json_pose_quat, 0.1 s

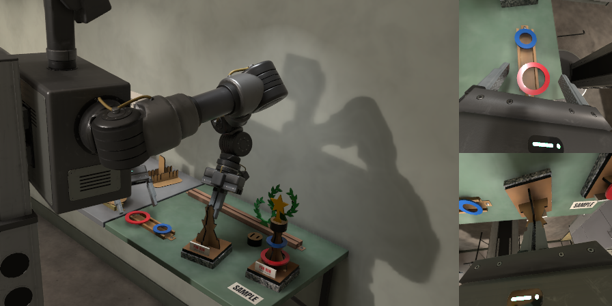R 409 -114 120, -48 -22 -85, 41 -91 1, 4. L 308 142 52, -4 -68 -73, -100 6 0, 101. Base. Camera -346 -1138 817, 57 73 -37, 80 -59 6
{"right": {"position": [0.409, -0.114, 0.120], "rotation": [0.060, 0.940, 0.203, -0.266], "gripper": 0.004}, "left": {"position": [0.308, 0.142, 0.052], "rotation": [0.266, 0.636, -0.680, 0.252], "gripper": 0.101}, "base": [0.000, 0.000, 0.000]}

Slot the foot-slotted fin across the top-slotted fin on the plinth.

{"right": {"position": [0.408, -0.115, 0.119], "rotation": [0.057, 0.941, 0.204, -0.264], "gripper": 0.014}, "left": {"position": [0.307, 0.142, 0.041], "rotation": [0.265, 0.637, -0.679, 0.252]}}
